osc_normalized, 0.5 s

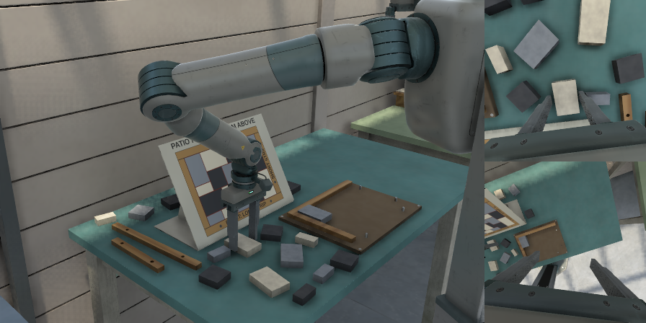R 498 -156 1359, 0 0 -100, 0 -100 0, 128. L 351 416 905, 0 0 -100, -47 88 0, 69. Base. Camera -786 847 1628, 87 -32 -38, -35 -94 1

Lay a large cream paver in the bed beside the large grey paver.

[0.000, 0.000, 0.000, 0.000, 0.000, 0.000, -1.00, -0.002, -0.003, 0.035, -0.003, 0.007, -0.001, 0.27, 0.000, 0.000, 0.000]
